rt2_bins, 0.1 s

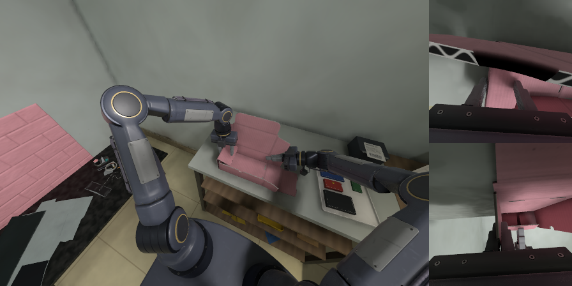R 533 -25 51, -3 91 -42, -100 -3 -1, 2. L 459 172 71, 1 -15 -99, 9 -98 15, 49. Base. Camera 44 34 619, 60 29 -75, 43 -90 0

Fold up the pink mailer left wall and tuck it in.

0 128 128 128 128 128 128 255 128 127 127 129 128 128 142 128 128 128
